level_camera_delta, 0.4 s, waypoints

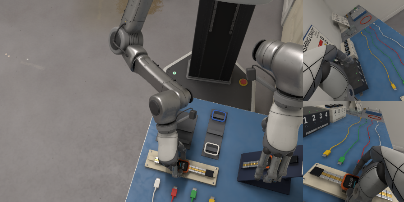R 89 1129 369, 39 91 -16, -29 -4 -96, 22, tips 15 23 123, 18 73 124, 7 49 68, -11 47 60. L 254 784 292, 0 100 0, 17 0 99, 104, tips 9 10 133, 25 -112 135, 6 -113 135, -11 -113 131. Camera 1155, -1 88 48, 100 1 0

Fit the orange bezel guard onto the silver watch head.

R500500500500500500502t500499500i500501500m500500500r500500500 L500500500
